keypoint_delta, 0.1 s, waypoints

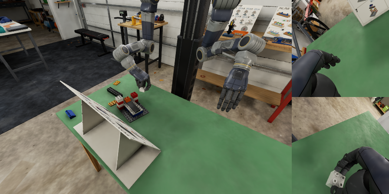R -27 487 687, 0 100 0, 93 0 -37, 26, tips 15 24 124, 24 66 126, 7 66 126, -10 41 57, -22 42 51. L 332 398 461, 0 100 0, 56 0 83, 96, tips 15 12 123, 21 -106 124, 4 -106 125, -13 -107 122, -28 -104 102. Base. Camera 563, -1 63 77, 100 2 0

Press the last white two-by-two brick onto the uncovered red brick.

R473474483519500502483500499t502522493i499489497m499489495r500502499l500500500 L500500500 B500500500
